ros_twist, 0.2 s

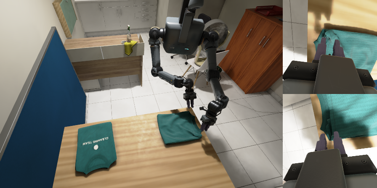R 523 139 895, 44 26 -86, 32 -94 -12, 21. L 727 222 897, 31 -6 -95, 31 -94 16, 21. Base. Camera 1286 -176 1838, -66 -10 -75, -16 99 1

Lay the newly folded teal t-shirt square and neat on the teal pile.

right_twist: {linear: {x: 0.000, y: 0.000, z: 0.000}, angular: {x: 0.00, y: 0.00, z: 0.00}}
right_gripper: {position: 0.021}
left_twist: {linear: {x: 0.000, y: 0.000, z: 0.000}, angular: {x: 0.00, y: 0.00, z: 0.00}}
left_gripper: {position: 0.021}
cmd_vel: {linear: {x: 0.031, y: -0.080}, angular: {z: 0.02}}
